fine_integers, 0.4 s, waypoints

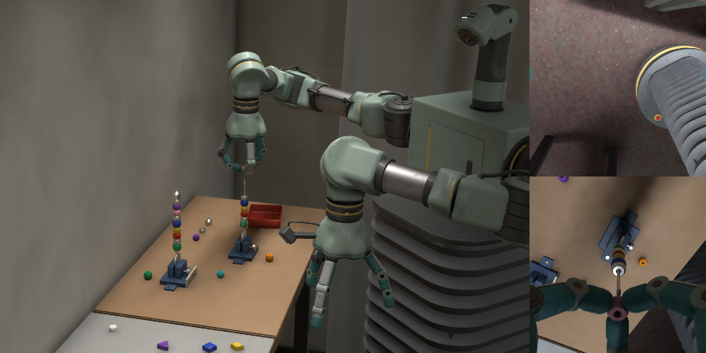R 339 -431 212, 0 0 -100, -71 70 0, 11, tips 0 -13 131, 12 6 131, -12 6 132. L 495 170 202, 0 0 -100, 0 -100 0, 142, tips 0 82 147, 71 -41 147, -71 -41 147. Base. Camera 1225 1135 844, -49 -81 -34, -86 51 2
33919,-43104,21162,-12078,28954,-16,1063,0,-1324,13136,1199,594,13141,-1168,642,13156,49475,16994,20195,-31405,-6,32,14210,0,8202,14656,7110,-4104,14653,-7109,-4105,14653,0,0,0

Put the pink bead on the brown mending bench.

39611,-48279,20369,-12190,28992,-35,0,0,-357,12459,-377,-223,11871,495,-235,11896,49469,16996,20196,-31416,-7,20,14210,0,8202,14656,7110,-4104,14653,-7109,-4105,14653,5,16,4
